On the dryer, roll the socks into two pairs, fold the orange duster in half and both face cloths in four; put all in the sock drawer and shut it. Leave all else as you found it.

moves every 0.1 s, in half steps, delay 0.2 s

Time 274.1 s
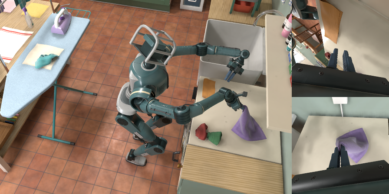C552 R647851513567574509514500401005e548811466 L641880583447568449584550480016e598851635

R474430533499492508500e493466523
R473428531499492508500
R475426527497492510500
R477428527497492512500
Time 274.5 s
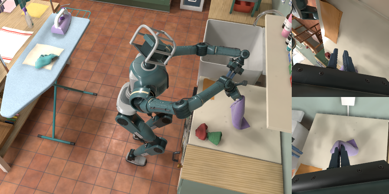C552 R641836520561578512519500402005e546804471 L641880583447568449584550480016e598851635

R479430523497494510500
R480436518497494510500
R484450514499494508500
R491466511
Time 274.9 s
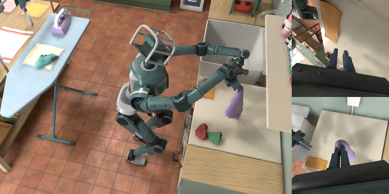C552 R636821525553584513524500403005e547799479 L641880583447568449584550480016e598851635

R496482504500498502500
hold
hold
hold
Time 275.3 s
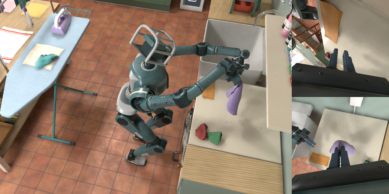C552 R635817527551585514526501403005e547798481 L641880583447568449584550480016e598851635

R500500500
hold
hold
hold
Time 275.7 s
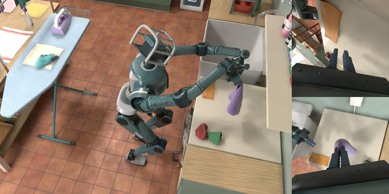C552 R635817527551585514526501403005e547798481 L641880583447568449584550480016e598851635

hold
hold
hold
hold
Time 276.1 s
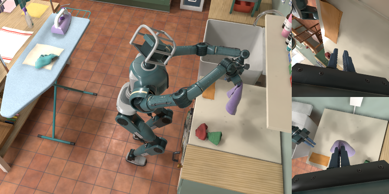C552 R635817527551585514526501403005e547798481 L641880583447568449584550480016e598851635

hold
hold
hold
hold
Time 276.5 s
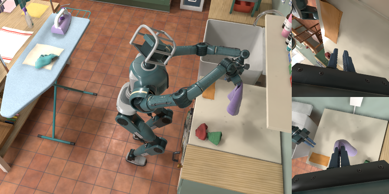C552 R635817527551585514526501403005e547798481 L641880583447568449584550480016e598851635

hold
hold
hold
hold
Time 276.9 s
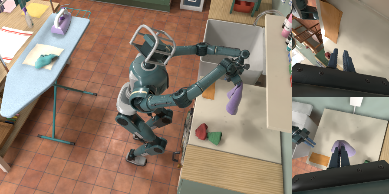C552 R635817527551585514526501403005e547798481 L641880583447568449584550480016e598851635

hold
hold
hold
hold
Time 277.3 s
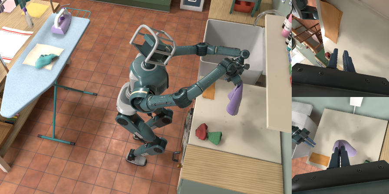C552 R635817527551585514526501403005e547798481 L641880583447568449584550480016e598851635

hold
hold
hold
hold
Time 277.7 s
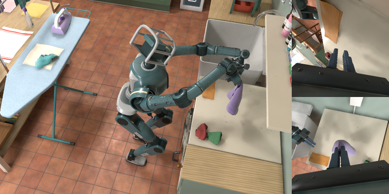C552 R635817527551585514526501403005e547798481 L641880583447568449584550480016e598851635

hold
hold
hold
hold
